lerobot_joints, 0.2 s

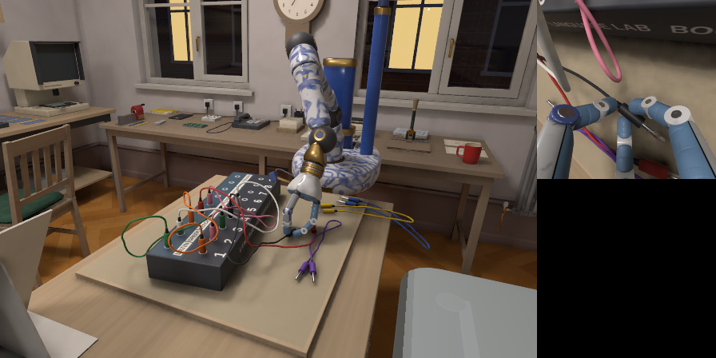R joints 18 40 34 108 -88 32 -83, 634 30 29, 53 -16 -83, -80 23 -56, 15, tips 0 -21 146, 13 5 145, -12 4 145. Torso joints 507. Base. Camera 1405 236 478, -88 -31 -36, -33 94 1
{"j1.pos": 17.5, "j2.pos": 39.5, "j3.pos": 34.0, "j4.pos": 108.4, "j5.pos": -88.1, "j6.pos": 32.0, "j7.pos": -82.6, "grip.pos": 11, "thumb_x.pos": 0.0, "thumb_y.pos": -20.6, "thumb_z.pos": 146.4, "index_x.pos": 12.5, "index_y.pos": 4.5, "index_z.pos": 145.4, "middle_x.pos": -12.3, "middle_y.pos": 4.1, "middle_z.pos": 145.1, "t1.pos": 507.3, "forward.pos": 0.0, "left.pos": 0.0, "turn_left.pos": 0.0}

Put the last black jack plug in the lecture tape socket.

{"j1.pos": 17.8, "j2.pos": 39.0, "j3.pos": 34.4, "j4.pos": 108.4, "j5.pos": -87.0, "j6.pos": 32.1, "j7.pos": -83.7, "grip.pos": 0, "thumb_x.pos": 0.0, "thumb_y.pos": -20.7, "thumb_z.pos": 146.5, "index_x.pos": 3.1, "index_y.pos": 3.0, "index_z.pos": 140.8, "middle_x.pos": -2.9, "middle_y.pos": 3.2, "middle_z.pos": 141.4, "t1.pos": 507.3, "forward.pos": 0.0, "left.pos": 0.0, "turn_left.pos": 0.0}
